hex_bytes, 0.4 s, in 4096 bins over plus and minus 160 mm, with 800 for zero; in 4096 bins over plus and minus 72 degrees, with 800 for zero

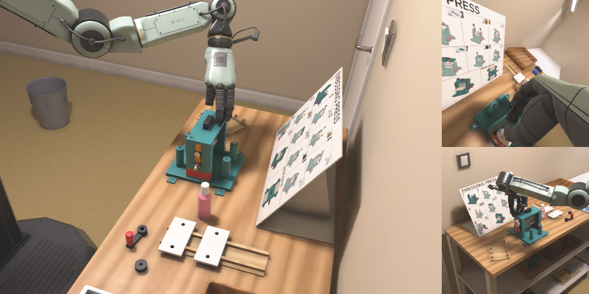R 38 607 958, 0 100 0, -2 0 -100, 42, tips 19 26 148, 31 87 150, 8 87 150, -13 49 79. Camera 774, 3 61 79, 100 -5 0

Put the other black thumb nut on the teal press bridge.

8038017CF80680D8009B07FF7E98068008008008008188018017FB80E
